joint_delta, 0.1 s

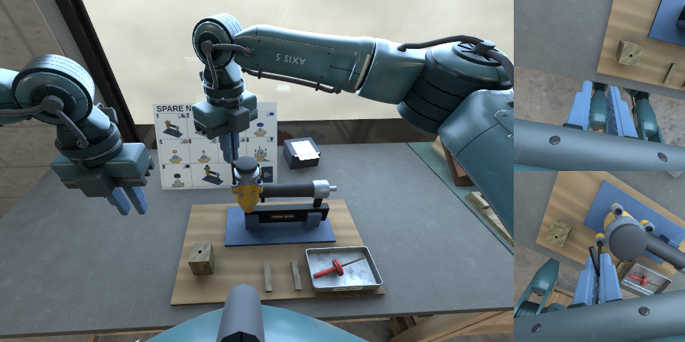R joints 100 6 -89 76 -80 95 -151, 474 31 310, -1 0 -100, 65 -76 -1, 4. L joints 116 54 -107 124 -76 85 -114, 366 201 288, 1 -1 -100, -1 -100 1, 19. Torso joints 459. Base. Head -3 42. Camera 113 -4 593, 74 -4 -67, -5 -100 0

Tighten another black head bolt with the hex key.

R496501497503496495503496 L500500500499500500500500 B500500500
